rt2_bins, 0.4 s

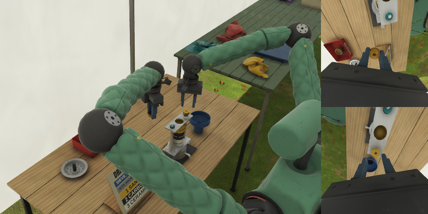R 642 -142 276, 0 0 -100, 81 59 0, 41. L 678 61 303, 0 1 -100, -96 29 0, 27. Base. Camera -121 862 1169, 55 -59 -59, -71 -70 4

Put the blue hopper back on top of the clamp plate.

0 124 107 129 129 128 185 171 93 74 125 128 128 128 255 128 128 128
